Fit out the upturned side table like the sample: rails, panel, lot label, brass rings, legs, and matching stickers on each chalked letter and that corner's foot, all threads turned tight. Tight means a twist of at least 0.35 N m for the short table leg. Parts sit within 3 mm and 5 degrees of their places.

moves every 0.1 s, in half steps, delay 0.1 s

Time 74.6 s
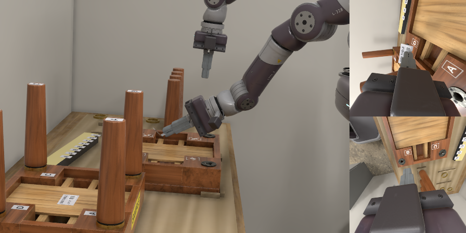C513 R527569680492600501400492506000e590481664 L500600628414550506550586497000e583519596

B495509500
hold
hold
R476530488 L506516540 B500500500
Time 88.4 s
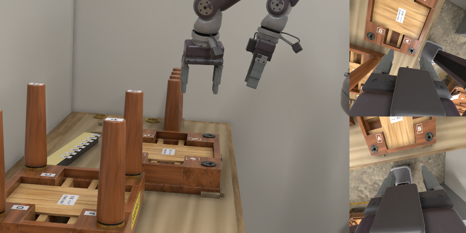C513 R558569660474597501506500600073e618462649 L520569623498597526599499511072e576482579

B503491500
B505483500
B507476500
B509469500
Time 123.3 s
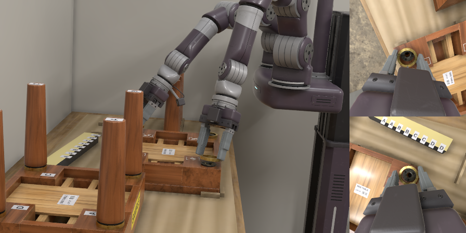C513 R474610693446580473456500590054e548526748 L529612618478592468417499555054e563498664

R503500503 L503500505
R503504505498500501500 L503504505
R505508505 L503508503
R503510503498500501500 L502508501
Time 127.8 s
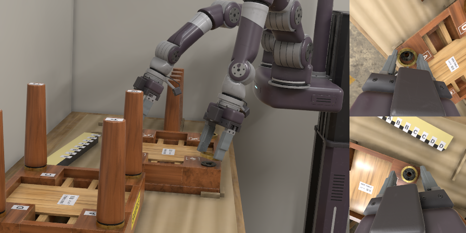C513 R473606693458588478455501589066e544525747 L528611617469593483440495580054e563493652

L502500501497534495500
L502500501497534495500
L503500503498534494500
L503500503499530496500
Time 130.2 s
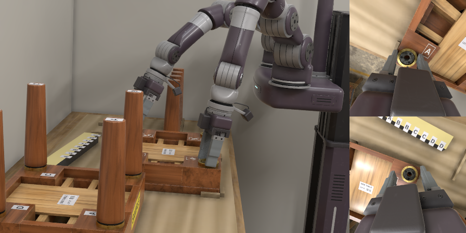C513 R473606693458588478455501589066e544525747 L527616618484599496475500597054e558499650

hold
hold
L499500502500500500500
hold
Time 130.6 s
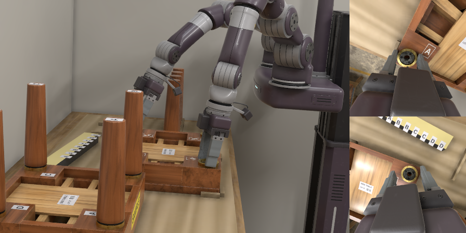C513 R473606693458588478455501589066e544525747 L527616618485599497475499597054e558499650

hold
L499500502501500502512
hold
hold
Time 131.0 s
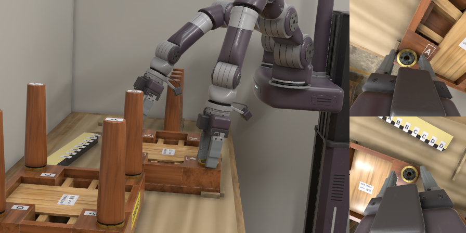C513 R473606693458588478455501589066e544525747 L527616618485599497475500597066e557499650

hold
L504494501
L504488501
L502480501
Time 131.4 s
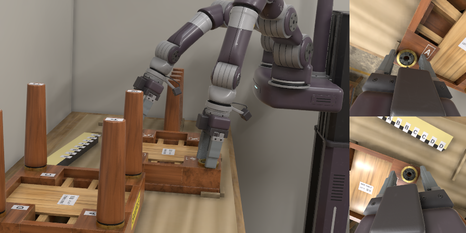C513 R473606693458588478455501589066e544525747 L527616618485599497475499597066e557499650

L501466504
L501456504
L502466501
L502486501
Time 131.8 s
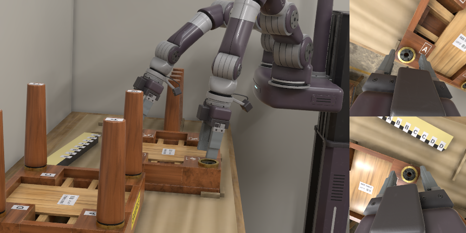C513 R473606693458588478455501589066e544525747 L527609618485599497475500597066e559495652

hold
hold
hold
hold
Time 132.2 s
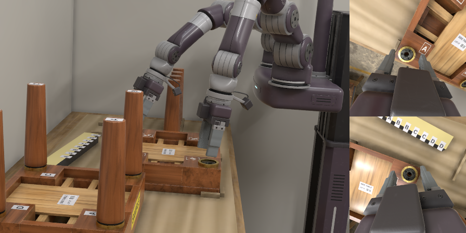C513 R473607693458588478455501589066e544525747 L527609618485599497475499597066e560495653

R503492503 L503490503
R502482501e499488498 L502480501e500486500
R502470501e499476498 L502470501e498474499
R502458501e499466498 L502460501e497464497
R503450503e500458500 L503450503e500456500
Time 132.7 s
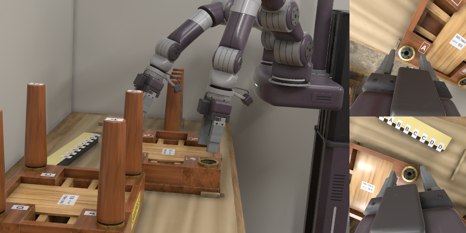C513 R473603693458588478455501589066e544522747 L527605618485599497475499597066e560491653

R503444503e500452500 L502444501e501452504
R503450503e499456498 L502448501e501456502
R502454501e499462498 L502454501e499460498
R502456501e499462498 L501456502e498460499
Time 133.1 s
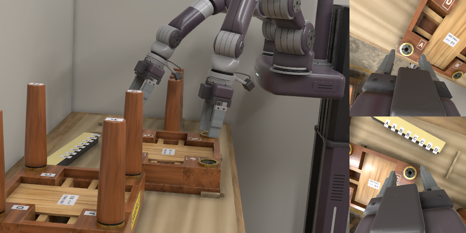C513 R473593693458588478455501589066e544512748 L527595618485599497475499597066e560482654

R502454501e499460498 L501456502e498460499
R503458503e498462499 L503456503e498460499
R503456503e499462498 L503456503e499460498
R503458503e499464498 L503458503e499462498
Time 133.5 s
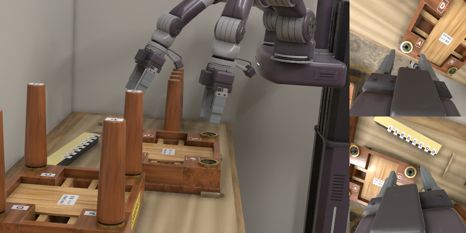C513 R473584693458588478455501589066e544503748 L527586618485599497475499597066e560473654

R502456501e499462498 L502456501e499462498
R502458501e498464499 L502458501e497462497
R502454501e499460498 L502454501e498460499
R503456503e499460498 L503456503e498460499
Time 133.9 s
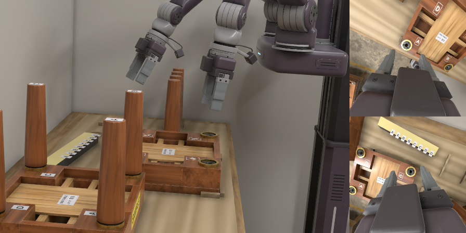C513 R473575693458588478455501589066e544494748 L527577618485599497475499597066e560464654

R503456503e499462498 L503456503e499460498
R503456503e499462498 L503458503e497462497
R503456503e499462498 L502456501e498460499
R503458503e498462499 L502456501e498460499
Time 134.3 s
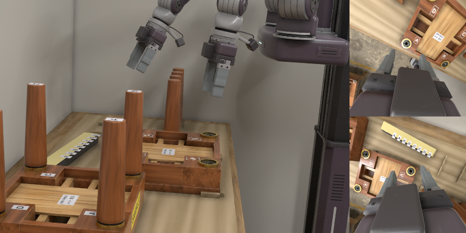C513 R473566693458588478455501589066e544485748 L527569618485599497475499597066e560455654

R502462501e497466497 L502462501e497464495
R502472501e497474497 L502472501e494472493
R502486501 L502486501
hold
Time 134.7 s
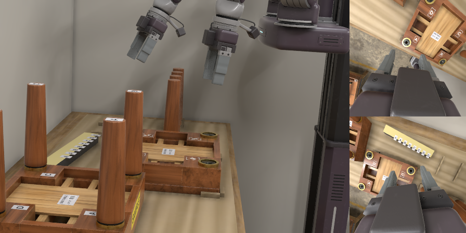C513 R473559693458588478455501589066e544478747 L527561618485599497475499597066e560447653

hold
hold
hold
R517502547502504493500 L493500550501508496500
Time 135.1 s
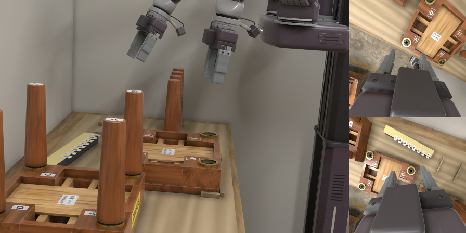C513 R473559693458588478455501589066e544477747 L527561618485599497475499597066e560447653

R528508590505510486500 L483504593500514494500
R534510613506514482500 L478504618502516491500
R535510615506514482500 L478504620502516493500
R536510611506512484500 L479504615502518493500
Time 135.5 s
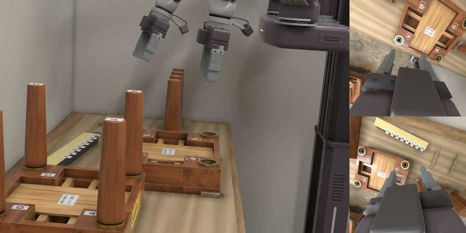C513 R477561707463591483460502592066e544470753 L524562632489599498483500599066e555444660

R537512608506512484500 L482506612502518493500
R539512608506514484500 L482506612503518495500
R537512608505514486497 L480506613503518495500
R538512610505514486500 L481506615503518495500
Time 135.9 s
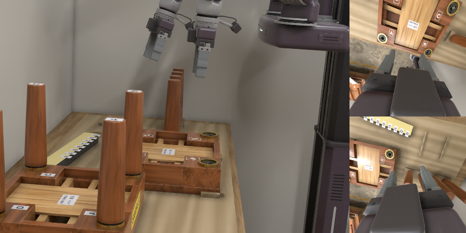C513 R484563729472595488469503595066e544462763 L520564656494600500495500600066e547443672

R539510610507514486500 L481506617503518495497
R539510610507514486500 L481506617503518497500
R541510609505514486500 L481506615503518497500
R541510607505512486500 L483506614503518497500
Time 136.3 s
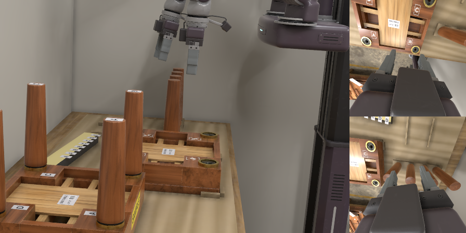C513 R491566751480598494478502598063e544457773 L515566679498600501508499600063e541443686

R541510607505512486500 L485506614501518498500
R541508607505514488500 L485506616501518498500
R543508607505514488500 L485506616502518499500
R542510605503514489500 L485506616502516499500
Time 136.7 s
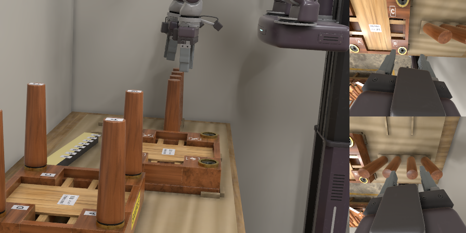C513 R499568773489599497487501599063e544454784 L512568703500600501521499598063e536445702

R541512599503514487500 L485504616502516499500
R534516580503514487500 L485504616502516499500
R525516555501512489500 L485506616502518501500
R514516527 L487510613501520502500
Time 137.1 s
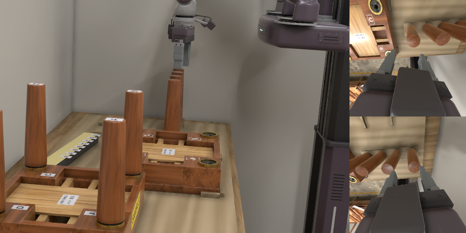C513 R507571792497600499497501600063e543454794 L509569727501600501532499595063e536448718

R506514509 L487512607501520502500
R502512499 L492514585500518500500
R504508499 L495516559498516501500
R503504497 L498516530
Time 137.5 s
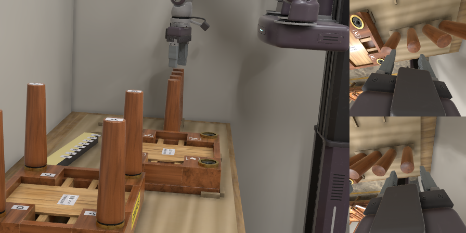C513 R508575796500600500500500600063e541456797 L506572748501600499545500589063e536453732

R501502498 L498514509501504502500
L500512500
L501508498
L501504498
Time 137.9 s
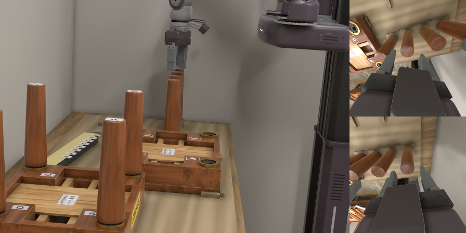C513 R508576796500600500500500600063e541457797 L506575752501600498549501587063e536457736

L501502498
hold
L504500499
hold
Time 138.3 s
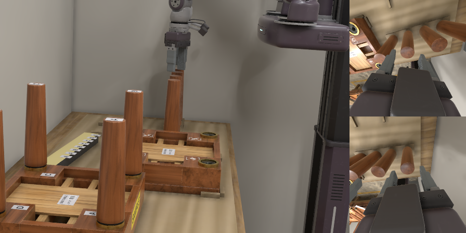C513 R508576796500600500500500600063e541457797 L506576752500600499549501587063e535457736

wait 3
R503498497 L501498498
R503498495 L503498495
hold
hold
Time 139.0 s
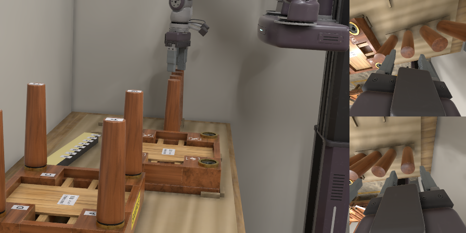C513 R508576796500600500500500600063e541457796 L506576752500600499549501587063e535457736

hold
R500514500 L502514499502500499500
R500532500 L502532499
R500552500 L501552498
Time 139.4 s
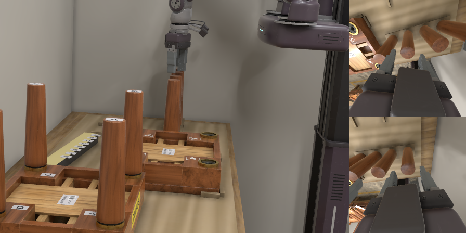C513 R508578796500600500500500600063e540458796 L506578752501600499549500587063e535458736

R500562500500500500495 L499562498500498500495
R502562499 L502564499
R504554499 L502556499501500502500
R504536499 L502536499
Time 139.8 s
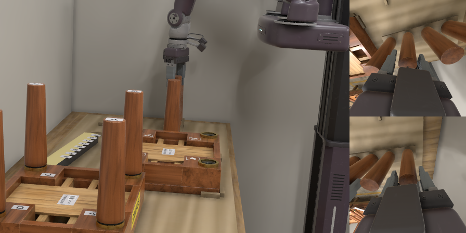C513 R507590796500600500500500600058e535468796 L506591752501600499548500588058e530468738

R503520497501500502472 L504518499501500502472
R503506497 L502506499
hold
hold
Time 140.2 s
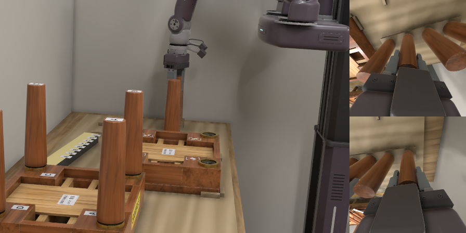C513 R508594796499600500500500600045e533472796 L506595752500600499548501588045e529473739

L503502497
R504496499 L503496497
R504488499 L503486497
R503472497 L503470497
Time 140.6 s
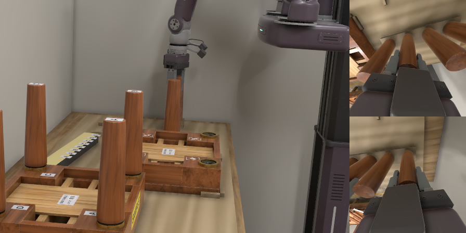C513 R508594796500600500500500600045e533472796 L506595752500600499548500588045e529472739

R503456497 L502456499
R504450499 L504450499
R501452498500496500500 L501452498502496501500
R492462492500468500500 L492456492505472509500
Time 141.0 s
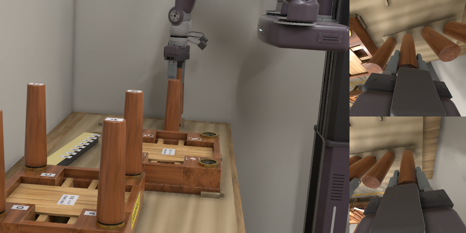C513 R508586796500600500500500600045e536466796 L506586751500600500548500588045e531466738

R481472484501438502500 L479458483508444514500
R472476479501422504500 L470456473507428517500
R466478474501420504500 L464452464506426515500
R464480472501418504500 L460452457506426513500
